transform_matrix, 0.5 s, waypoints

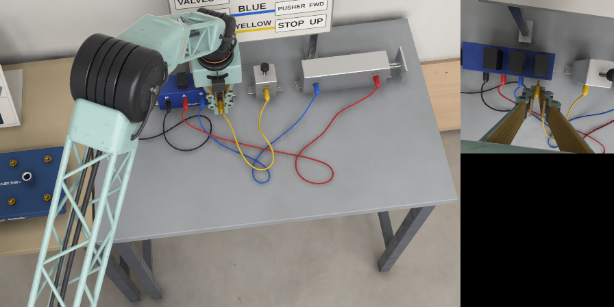R 802 -396 915, -1 1 -100, -1 -100 -1, 12. Camera -59 -397 2426, 43 -1 -90, -11 -99 -4
matrix: 1.000 -0.006 -0.010 0.802 -0.006 -1.000 0.006 -0.396 -0.010 -0.006 -1.000 0.915; gripper: 0.012

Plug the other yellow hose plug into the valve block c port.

matrix: 1.000 0.000 -0.001 0.806 0.000 -1.000 0.001 -0.395 -0.001 -0.001 -1.000 0.913; gripper: 0.000
